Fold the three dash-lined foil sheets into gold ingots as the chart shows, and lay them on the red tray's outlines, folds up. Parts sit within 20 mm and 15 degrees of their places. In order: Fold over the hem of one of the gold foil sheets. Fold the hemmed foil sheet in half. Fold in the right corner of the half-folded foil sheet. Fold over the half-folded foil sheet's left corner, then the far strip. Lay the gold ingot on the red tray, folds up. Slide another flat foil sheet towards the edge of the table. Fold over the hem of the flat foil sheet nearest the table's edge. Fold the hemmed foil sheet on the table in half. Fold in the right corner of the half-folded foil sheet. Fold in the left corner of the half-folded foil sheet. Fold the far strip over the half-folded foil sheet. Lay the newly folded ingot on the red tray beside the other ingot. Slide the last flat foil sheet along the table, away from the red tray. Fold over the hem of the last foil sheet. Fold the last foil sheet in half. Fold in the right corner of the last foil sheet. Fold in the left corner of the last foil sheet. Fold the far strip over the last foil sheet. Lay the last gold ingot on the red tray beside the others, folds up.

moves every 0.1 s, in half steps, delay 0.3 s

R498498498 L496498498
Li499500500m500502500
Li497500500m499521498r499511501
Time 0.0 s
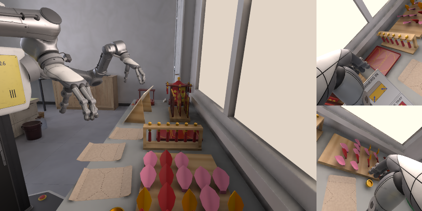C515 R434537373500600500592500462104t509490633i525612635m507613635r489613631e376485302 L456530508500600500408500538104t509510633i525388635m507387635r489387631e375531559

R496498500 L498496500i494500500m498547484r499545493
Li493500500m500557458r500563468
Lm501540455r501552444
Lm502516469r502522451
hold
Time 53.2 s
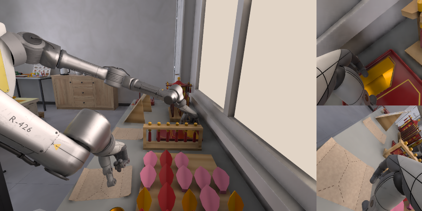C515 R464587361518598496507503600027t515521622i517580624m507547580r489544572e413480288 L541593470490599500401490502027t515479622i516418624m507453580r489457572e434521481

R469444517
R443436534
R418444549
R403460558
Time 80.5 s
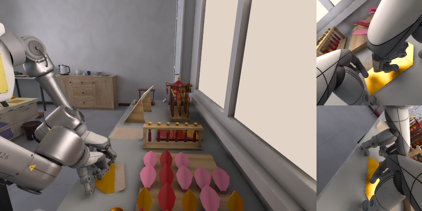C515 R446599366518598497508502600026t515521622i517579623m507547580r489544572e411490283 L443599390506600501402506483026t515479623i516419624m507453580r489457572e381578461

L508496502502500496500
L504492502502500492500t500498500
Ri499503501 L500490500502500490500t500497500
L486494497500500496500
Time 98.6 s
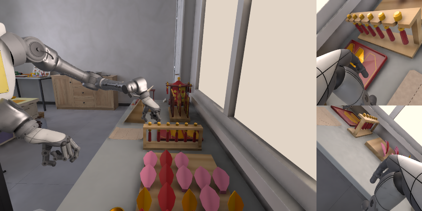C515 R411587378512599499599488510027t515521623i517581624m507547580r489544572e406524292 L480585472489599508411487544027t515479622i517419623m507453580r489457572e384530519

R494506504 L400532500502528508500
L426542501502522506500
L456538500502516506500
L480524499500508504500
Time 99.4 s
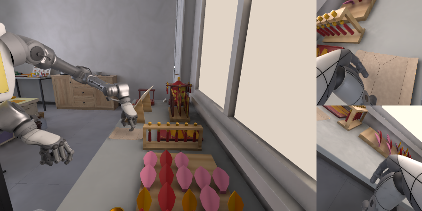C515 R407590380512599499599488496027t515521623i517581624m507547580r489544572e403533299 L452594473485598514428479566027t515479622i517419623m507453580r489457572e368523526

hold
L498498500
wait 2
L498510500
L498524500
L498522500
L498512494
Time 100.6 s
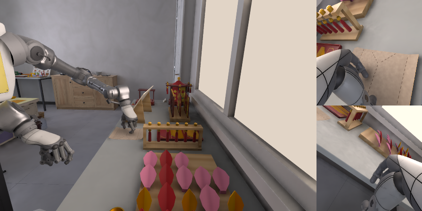C515 R407590380512599499599488496027t515521623i517581624m507547580r489544572e403533299 L452598472485598514428479566025t515479622i517422622m507453580r489457572e368526525

L477500419i499496502e511552470
L477502417i499495502
L477502417i499494502
L477502417i499494503
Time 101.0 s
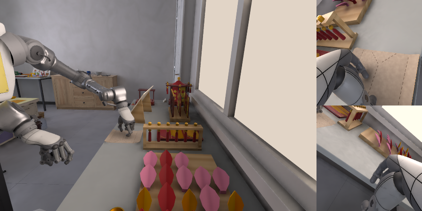C515 R407590380512599499599488496027t515521623i517581624m507547580r489544572e403533299 L449598459485598514428480566025t515479622i517423622m507453580r489457572e369535521

L477502419i499494503
L477502417i499493503
L475504417
L475504417i499493502
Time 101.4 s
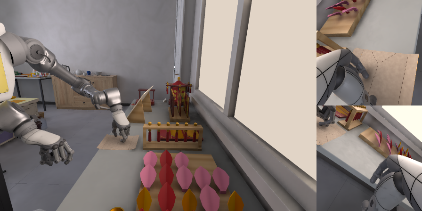C515 R407590380512599499599488496027t515521623i517581624m507547580r489544572e403533299 L445598443485598514427480566026t515479622i517422623m507453580r489457572e373545513

L477504419i499492502
L477504417
L477504417i499492502
L475504417
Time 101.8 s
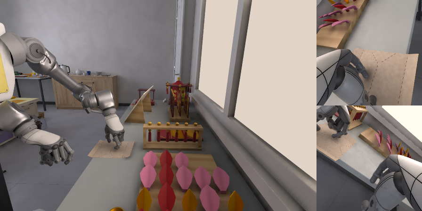C515 R407590380512599499599488496027t515521623i517581624m507547580r489544572e403533299 L441598426485598514427480566026t515479622i517421623m507453580r489457572e378554503

L475504417
L477504421
L483506437
R500500500 L486504455
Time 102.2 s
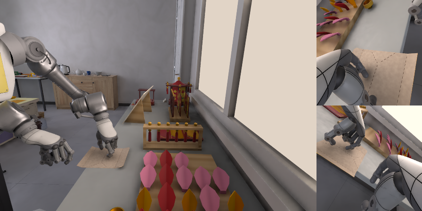C515 R407590380512599499599488496027t515521623i517581624m507547580r489544572e403533299 L437598409485598514427480566027t515479622i517420623m507453580r489457572e383563491

R510506508 L489504476
R523514517 L494500490i499494503
R533520523 L496492496500504502500
R539522528e507496518 L500486498498510504500
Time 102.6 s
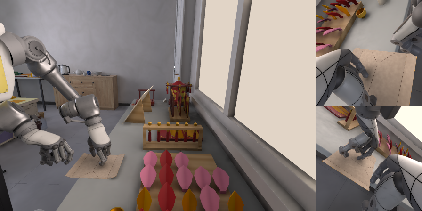C515 R407590380512599499599488496027t515521623i517581624m507547580r489544572e403533299 L434598398485598514427480566027t515479622i517419623m507453580r489457572e385567483

R533520523e507496516 L512484503492524506500
R521512517e503498512 L526486505486540509500i501503498
R510504508e502500504 L534492505482548511500i501506498
Re500498500 L536496506480548511500i501505498
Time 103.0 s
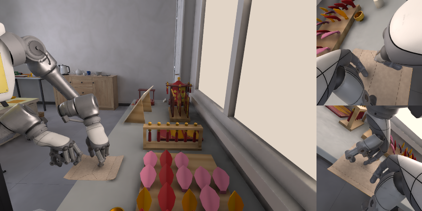C515 R415595386512599499599488496027t515521623i517581624m507547580r489544572e405533304 L434596397484598513432480570029t515479622i516414626m507453580r489457572e388565485

R498500498 L536498506480548511500e545456520
L536500506480548511500e548460510
L536502506480548511500e552464498
L536500506482546509500e553468488
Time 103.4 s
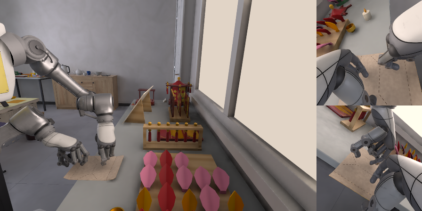C515 R417596388512599499599488496027t515521623i517581624m507547580r489544572e405533305 L441595398480598507461486591027t515479622i517419624m507453580r489457572e398555491

L530498503484538507500
L520498501488526505500
L508498500494514502500
hold
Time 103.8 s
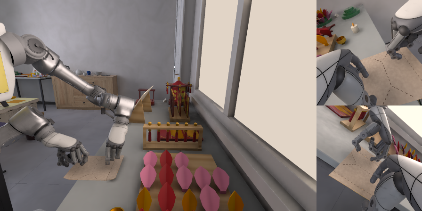C515 R417596388512599499599488496027t515521623i517581624m507547580r489544572e405533305 L449596399474597502495497600027t515479622i517419624m507453580r489457572e408549490

L498498500500500500500
hold
hold
hold
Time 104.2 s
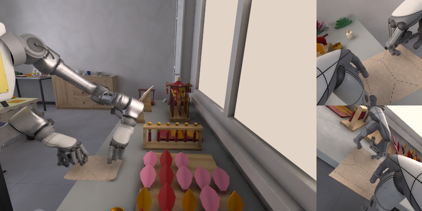C515 R417596388512599499599488496027t515521623i517581624m507547580r489544572e405533305 L451596399473596500504501600027t515479622i517419624m507453580r489457572e410548489

hold
Le508492502
Le520474511
Le525460515
hold
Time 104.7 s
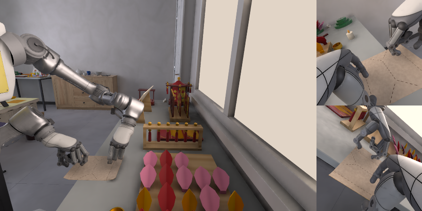C515 R417596388512599499599488496027t515521623i517581624m507547580r489544572e405533305 L451596399472596500504501600027t515479622i517419624m507453580r489457572e410548489

hold
hold
hold
R502502496 L498510498500496500500
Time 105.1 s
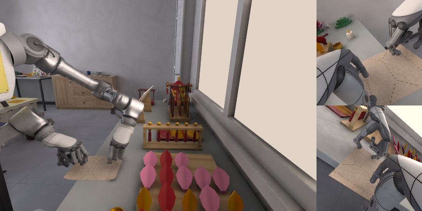C515 R417596388512599499599488496027t515521623i517581624m507547580r489544572e405533305 L451596399473596500504501600027t515479622i517419624m507453580r489457572e413542491

R504506494500498500500 L500522498500494500500
R506508492502496500500 L498520498
R506506494502496500500 L496510498
R512504495 Lt500501501i500501500
